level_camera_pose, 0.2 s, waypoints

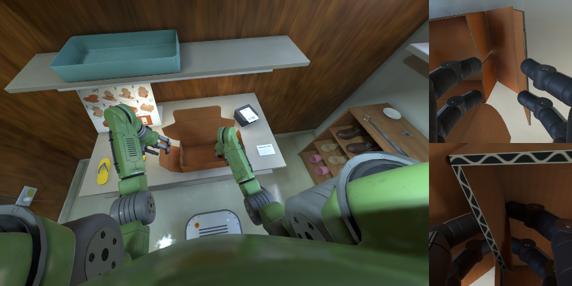R 49 774 391, -2 99 15, -99 0 -15, 0, tips 18 -3 145, 18 11 145, -18 7 143, -18 -8 144. L -257 617 334, 26 97 2, -97 26 2, 36, tips 18 26 146, 18 -26 146, -18 -26 146, -18 26 147. Base. Camera 793, 0 86 52, 100 0 0
R512693348498599515401500485000t500500500i500500500m500500500r500500500 L436654334526597502403526502036t500500500i500500500m500500500r500500500 B500500500

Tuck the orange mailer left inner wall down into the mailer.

R512696348498599516401500486000t499504499i500493498m500489495r500513494 L425656333537593506408537488036r500500501
